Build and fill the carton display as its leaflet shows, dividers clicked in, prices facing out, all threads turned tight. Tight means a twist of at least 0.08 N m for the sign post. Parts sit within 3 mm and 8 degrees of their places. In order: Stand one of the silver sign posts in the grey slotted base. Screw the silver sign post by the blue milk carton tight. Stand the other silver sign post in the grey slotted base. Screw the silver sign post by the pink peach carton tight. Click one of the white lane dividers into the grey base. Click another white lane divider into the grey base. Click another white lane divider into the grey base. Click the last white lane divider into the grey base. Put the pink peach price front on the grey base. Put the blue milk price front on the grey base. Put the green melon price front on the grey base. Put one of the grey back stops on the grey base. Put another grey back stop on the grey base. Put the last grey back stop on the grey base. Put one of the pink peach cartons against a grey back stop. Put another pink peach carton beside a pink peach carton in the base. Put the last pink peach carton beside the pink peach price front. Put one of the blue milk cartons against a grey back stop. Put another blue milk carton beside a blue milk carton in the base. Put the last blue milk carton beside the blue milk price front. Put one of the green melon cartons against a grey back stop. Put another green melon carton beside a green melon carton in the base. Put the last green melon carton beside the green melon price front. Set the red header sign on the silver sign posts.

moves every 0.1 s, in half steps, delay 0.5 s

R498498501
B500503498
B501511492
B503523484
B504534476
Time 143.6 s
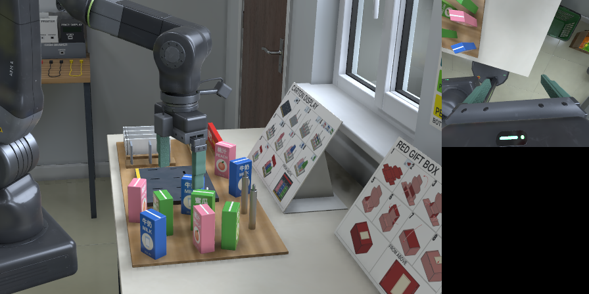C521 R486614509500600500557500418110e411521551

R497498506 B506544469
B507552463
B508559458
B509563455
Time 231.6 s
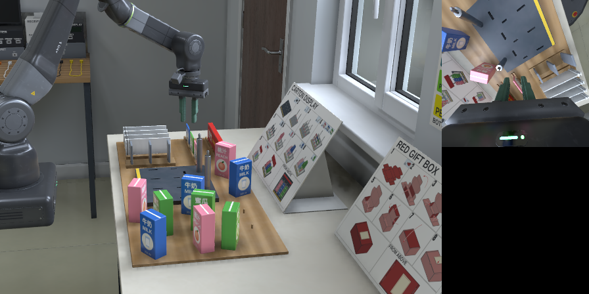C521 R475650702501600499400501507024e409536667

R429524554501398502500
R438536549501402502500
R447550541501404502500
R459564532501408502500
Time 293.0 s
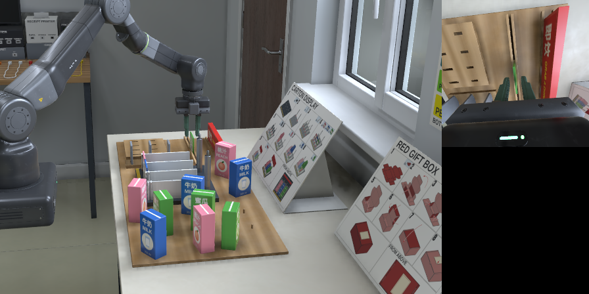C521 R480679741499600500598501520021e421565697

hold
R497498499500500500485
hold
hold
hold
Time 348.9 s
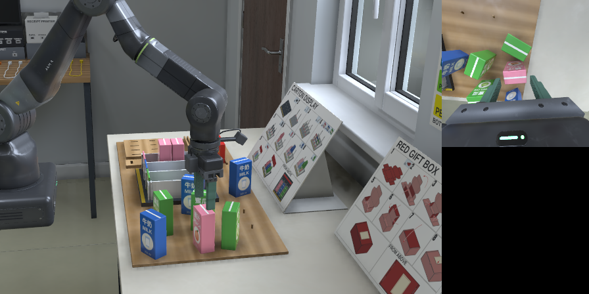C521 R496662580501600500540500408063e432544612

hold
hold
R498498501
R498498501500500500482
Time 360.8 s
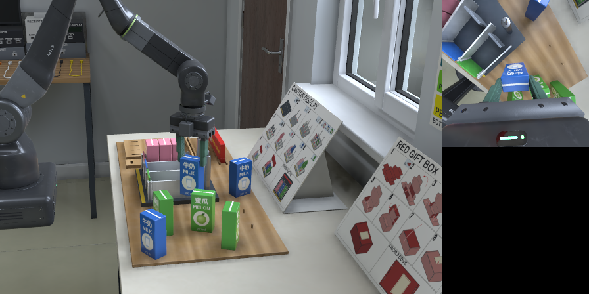C521 R486654630500600500589500455055e418533637

R473500595502562499500
R478506579503540501500
R484510557503518501500
R492506530
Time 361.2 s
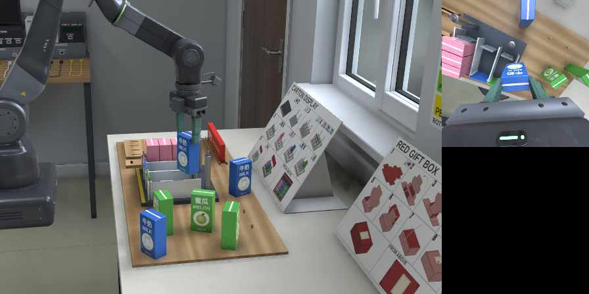C521 R481645649500600499555499417055e408529644

R496500509500500500500
hold
hold
hold
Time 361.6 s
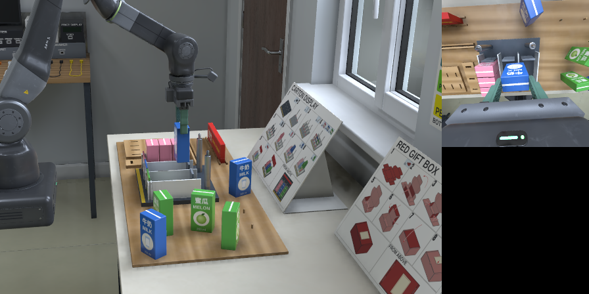C521 R476646667500600500521500402055e406529651

hold
R498498497
hold
R496496497
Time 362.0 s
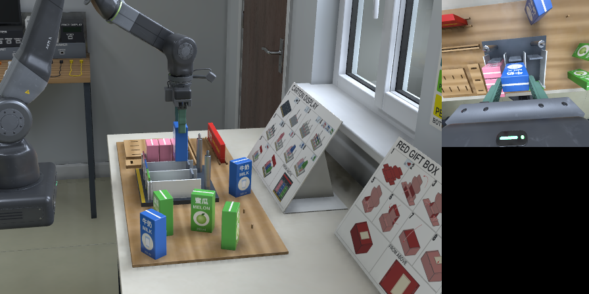C521 R475647670500600500521500402055e406529652

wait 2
R499522498
R499546498
R499564498
R497568499
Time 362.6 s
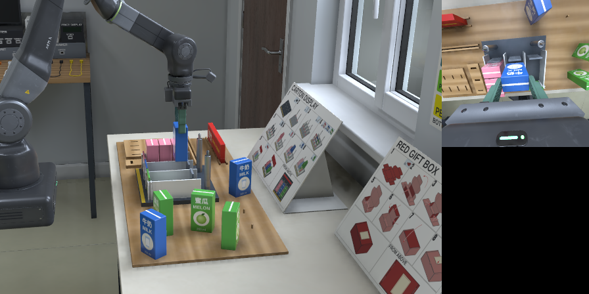C521 R475647670500600500521500402055e406529651

R497562499
R497548499
R497524499
R499506498
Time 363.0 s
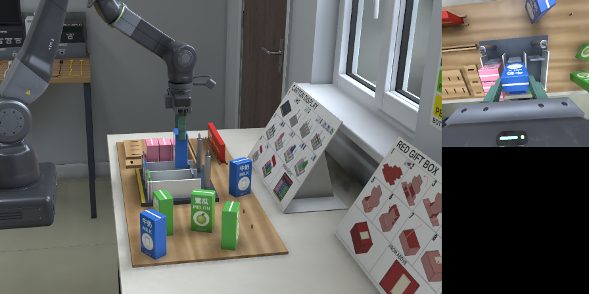C521 R475655670500600500521500402055e411532654

hold
hold
R499498498
hold
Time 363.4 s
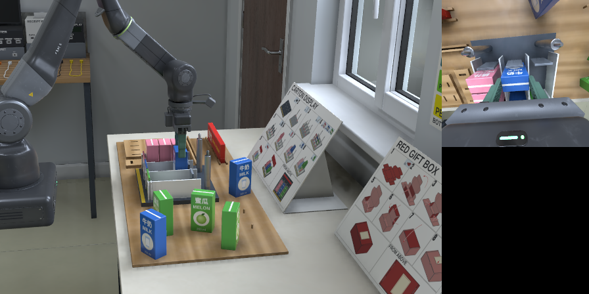C521 R475666670500600500521500402055e417536657

hold
hold
R497498499500500500510
R497498499500500500508
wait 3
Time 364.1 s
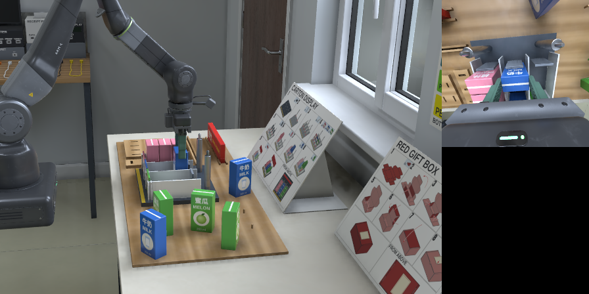C521 R475666670500600500521500402055e417536657

hold
R499490498
R499464498
R503444498500506500500
R515450494500520500500
R535468489500536500500
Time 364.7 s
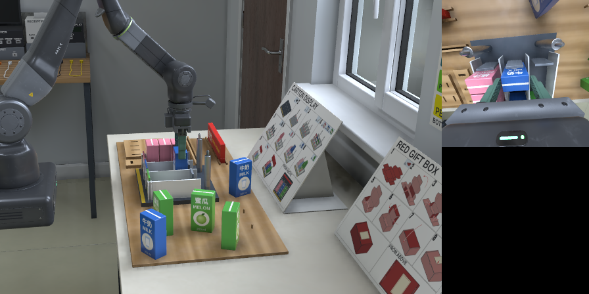C521 R475666670500600500521500402063e417536657

R565478484500552500500
R585484480500564500500
R593492478500572500500
R596496478500572500500
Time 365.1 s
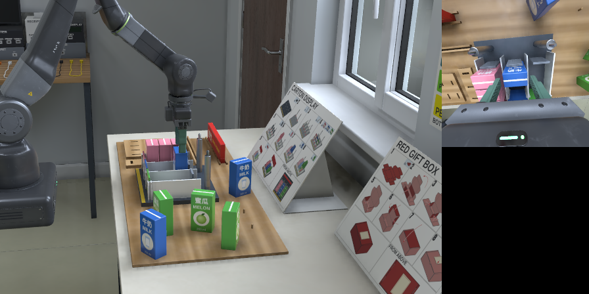C521 R476658669500600500517500401063e413533654

R596498478499572498500
R590502477499570498500
R581512480502564499500
R565524484502550499500
